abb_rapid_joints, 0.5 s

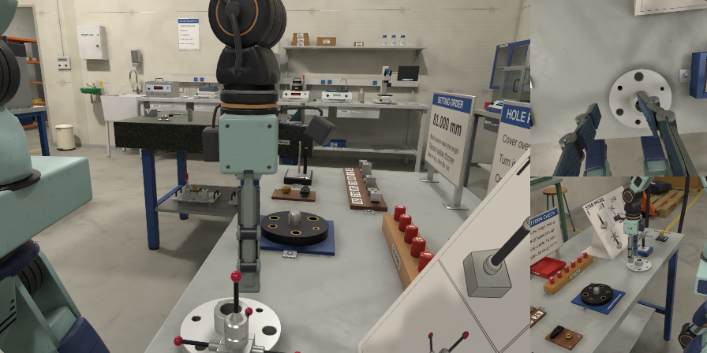R joints -6 20 -15 127 10 34 -20, 405 -47 79, 1 0 -100, 7 -100 0, 60. Torso joints 387. Base. Camera 440 -460 301, -4 96 -26, 100 5 2
MoveAbsJ [-6.4,19.9,-15.3,126.6,9.6,34.1,-20.1], vmax, fine, tool0;
g_MoveTo 60.1;
Set_torso [387.1];
Set_base [0.0,0.0,0.0];

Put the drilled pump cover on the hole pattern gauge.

MoveAbsJ [-1.1,19.0,-16.1,128.3,9.7,33.5,-26.4], vmax, fine, tool0;
Set_base [-0.1,-0.1,0.0];
